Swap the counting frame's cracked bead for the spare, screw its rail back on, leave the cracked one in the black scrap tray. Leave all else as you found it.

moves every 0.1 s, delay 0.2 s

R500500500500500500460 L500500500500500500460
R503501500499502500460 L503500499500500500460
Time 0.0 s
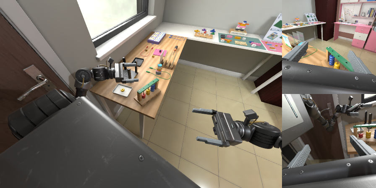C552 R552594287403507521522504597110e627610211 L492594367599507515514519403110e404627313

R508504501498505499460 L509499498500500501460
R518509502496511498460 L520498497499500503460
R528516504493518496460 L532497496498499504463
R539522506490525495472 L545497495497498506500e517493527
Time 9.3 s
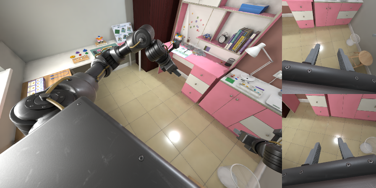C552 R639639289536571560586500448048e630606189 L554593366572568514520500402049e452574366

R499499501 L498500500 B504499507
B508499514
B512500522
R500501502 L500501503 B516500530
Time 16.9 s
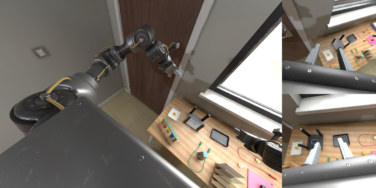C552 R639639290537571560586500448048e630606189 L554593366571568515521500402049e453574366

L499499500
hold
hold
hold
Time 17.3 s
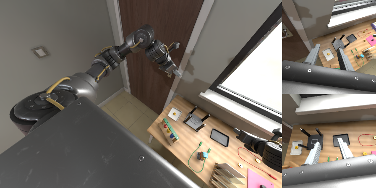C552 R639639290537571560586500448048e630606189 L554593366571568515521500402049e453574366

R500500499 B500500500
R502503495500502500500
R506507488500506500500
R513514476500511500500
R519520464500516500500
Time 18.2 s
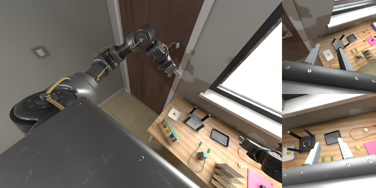C552 R645646277548571552573500432048e627607177 L554593366571568515521500402049e453574366

R527531443500526500500
R528532443500526500500
R527531443500526500500
R527531443500526500500
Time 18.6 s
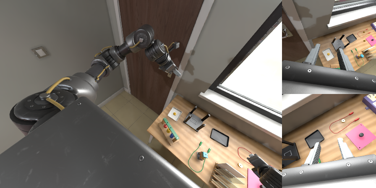C552 R656659255562572532545501411048e624605163 L554593366571568515521500402049e453574366

R526531442499526500500
R526530444499525500500
R525531443500525500500
R525531443500526500500
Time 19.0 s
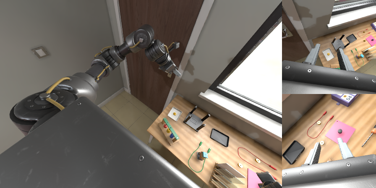C552 R667671232569572509512501401048e621603156 L554593366571568515521500402049e453574366

R524531443500526500500
R524531444500526501500e483521502
R524532443500526501500e484522507
R522531445499525501500e488521512
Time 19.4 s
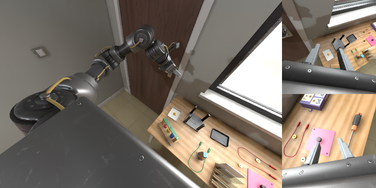C552 R677683210567572485478501403048e617607154 L554593366571568515521500402049e453574366

R520527450499523500500
R517524457500520500500
R513518469500515500500
R508511481500509500500
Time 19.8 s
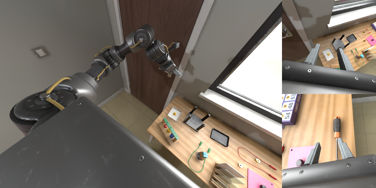C552 R686695188558573463447500416048e612615157 L554593366571568515521500402049e453574366

R503505492500504500500
R501501497
hold
hold
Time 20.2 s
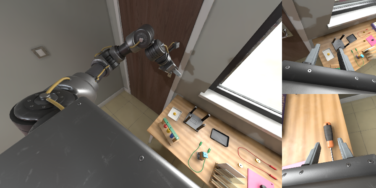C552 R689700179552573455434500424048e612617162 L554593366571568515521500402049e453574366

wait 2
R502505499500501500500
R504511498
R507519497500501500500
R508524496500501500500
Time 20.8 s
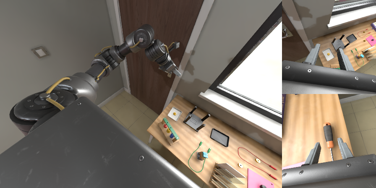C552 R690701179551573455434500425048e612617162 L554593366571568515521500402049e453574366

R507525497
R504522499
R501518500
R500514500
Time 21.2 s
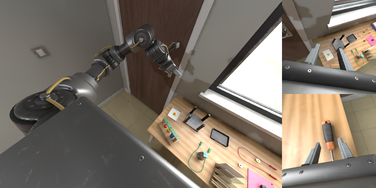C552 R693709177551573454433500426048e614620171 L554593366571568515521500402049e453574366

R499508500
hold
hold
R500500500500501500460
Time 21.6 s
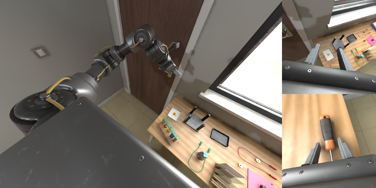C552 R693715177551573454433500426048e614622178 L554593366571568515521500402049e453574366

R500500500500501500460
R500500500500500500460
R499500500500500500460
R499500500500500500469
R500500500
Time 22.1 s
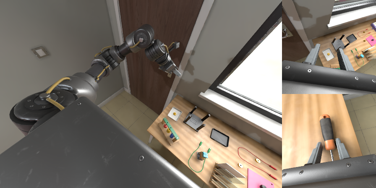C552 R693715177550573454433500426031e614622179 L554593366571568515521500402049e453574366

hold
hold
R500493500 L501504496500502500500
R499486501501499500500 L503510490499506500500e496504499
R495477506502495499500 L506520481499512499500e490505499
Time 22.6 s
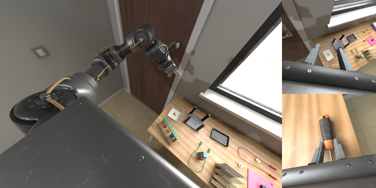C552 R693715177550573454433500426027e614622179 L554593366571568515521500402049e453574366

R489469514502490498500 L508528473498517498500e488507498
R481461524503484497500 L510538463498522498500e493518495
R476455532505480496500 L511543458497525498500
R473453536506477495500e501466451 L513548455497527498500
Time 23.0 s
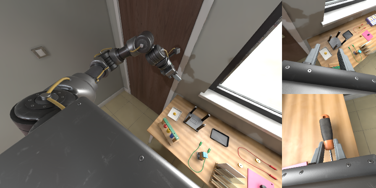C552 R691708180554573458437502422027e612619167 L556600359573568504507498400049e450576366

R472452538506476495500 L513548456497527498500
R471453539506476496500 L513548455497527498500
R470454540506476496500 L511547456497527498500
R467457542506474495500 L510547456497528498500
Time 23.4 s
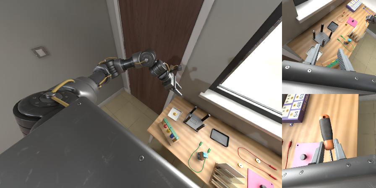C552 R681690193567571481463511408027e613606148 L561618343571566476472495404049e453587362

R465460543506472494500 L510545458498527498500
R462464547507470494500 L509542461498525498500
R460469548508469494500 L507535467498520498500
R457474551509468493500 L505526476498515499500
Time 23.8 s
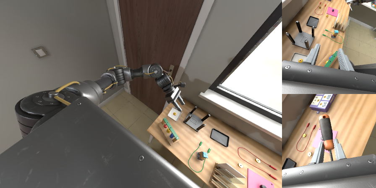C552 R668673209573567511497520402027e620590142 L565636325559563449439493421049e463595357

R455478552509467493500 L503516485499509499500
R452484554509466492500 L501507493500505500500
R450489555509465492500
R449495554509465493500 L499500500500500500500
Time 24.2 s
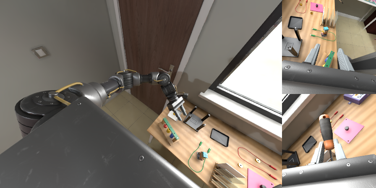C552 R652662228566559547538528412027e619589141 L567647315547560435423492437049e474598353

R449497553509465493500
R449499552508465493500
R448500551508464493500
R447501551509464493500
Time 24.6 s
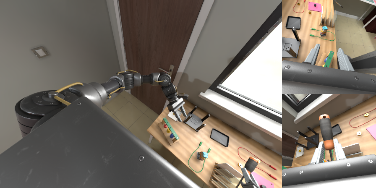C552 R633660249541546579576531442027e617595142 L567648314546560435422492438049e475598353

R447502550509464494500
R447503549508465494500
R447504547508465493500
R447506546508465493500
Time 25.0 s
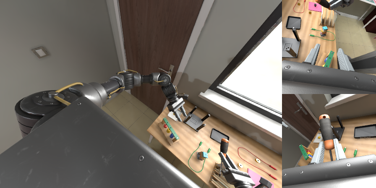C552 R612660269504534594595527486027e618603151 L567648314546560435422492438049e474598353

R448506545508465493500
R453506541507468494500
R460505535506472495500
R471504525504480496500
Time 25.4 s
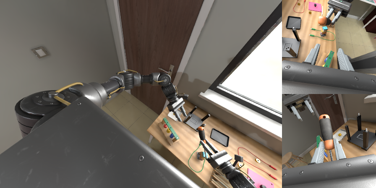C552 R592662287463525590593517533027e621612169 L567648314546560435422492438049e474598353

R481502516503487497500
R491502506
R497500502501497499500 L500499499
R500500499500499500500
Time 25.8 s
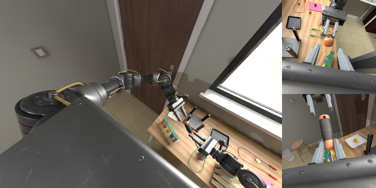C552 R580664297440522577580509560027e622616187 L567648314546560435422492438049e474598352

hold
R500500500
L501501498
L504504494
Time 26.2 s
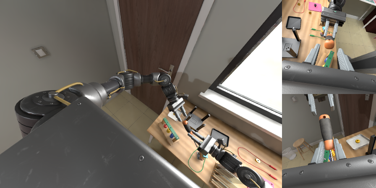C552 R579664298438522575578508562027e623616189 L567648315546560435422492438049e474598353

L508509489
L512514484
L514517481500500501500
L515519479
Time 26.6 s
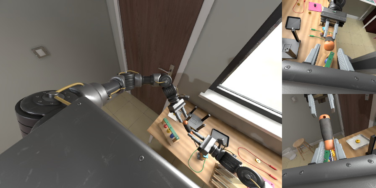C552 R579664298438522576578508561027e623616189 L569650312546560435422492438049e476599352

L514518480
L512516482
L509513486
L507510489
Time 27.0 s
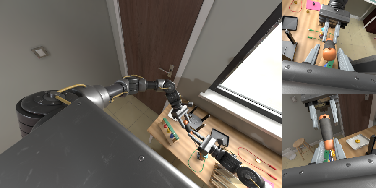C552 R579664298438522576578508561027e623616189 L575657305545560434422491438049e482602347

L505506494
L502503497
hold
hold
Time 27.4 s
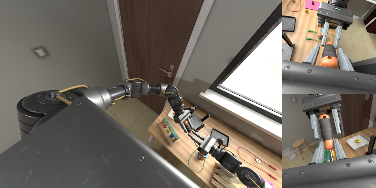C552 R579664298438522576578508561027e623616189 L578661300545560435422491438049e486604343

L500500500
L500500500500500500460
L500500499500500500460
L500500500500500500460
L500500500500500500465
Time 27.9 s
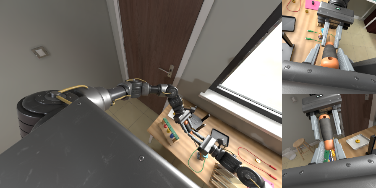C552 R579664298438522576578508561027e623616189 L578661300546560435422491438042e486605343

hold
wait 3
R499500500500500500518
hold
hold
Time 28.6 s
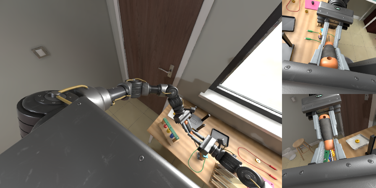C552 R579664298439522576579508561027e623616189 L578661300545560434422491438032e486605343

hold
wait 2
R504499495 L497498498504504500500
R509497489 L495495497510509501500
R514495482 L490491494520517504500
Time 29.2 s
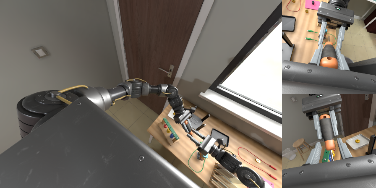C552 R579664298439522576579508561045e623616189 L578661300545561435422491438032e486605343

R516495478 L486487491529524506500
R509502480499502498500 L483483489537531507500
R499513486497504496500 L481480490542535508500e562424490
R484528490494507493500 L482480493541535508500e565414479
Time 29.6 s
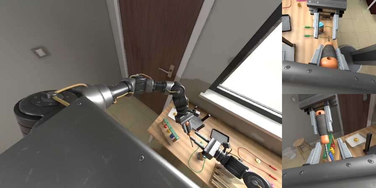C552 R584662292439523576579508561045e625612183 L575659298530577443411501454032e494595345

R475538491492509490500 L483481497537531508500e561415467
R470544489490511489500 L487486498527522506500e543441467
R472541490491511489500 L491490499518514504500e529462472
R479531493493508491500 L495495500508507502500e514481485
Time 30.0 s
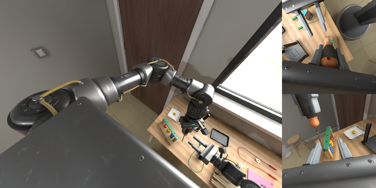C552 R579672288447533579584505554045e621615179 L568652295504599483400504500032e516566338

R486521496495505494500 Le506493494
R494510499 L500500501500500500500
hold
hold
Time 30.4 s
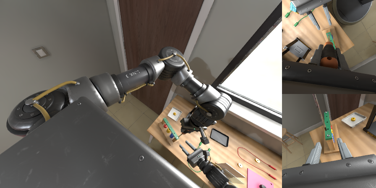C552 R571685285461546580590500544045e614621177 L566649295500600500401500513032e524556331

L500499499
hold
hold
R499505503
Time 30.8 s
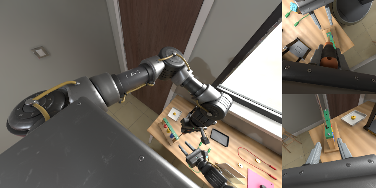C552 R570685284462547580590500543045e613622176 L566649295500600500401500513032e524556331

R498511505500501500500
R495519509
R494525512500501500500
R493525515500501500500
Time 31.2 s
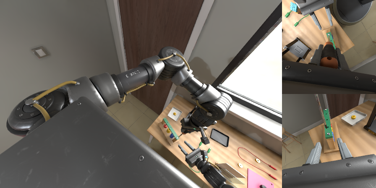C552 R570687285462547580590500543045e612623177 L566649295500600499401500513032e524556331

R493522515
R492517516
R492513516
R493509515
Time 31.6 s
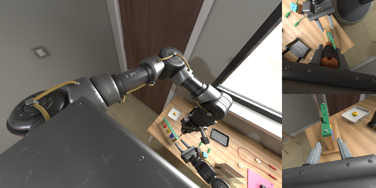C552 R568696290463547580591500542045e607629184 L566649295500600499401500513032e524556331

R494507512
hold
hold
hold
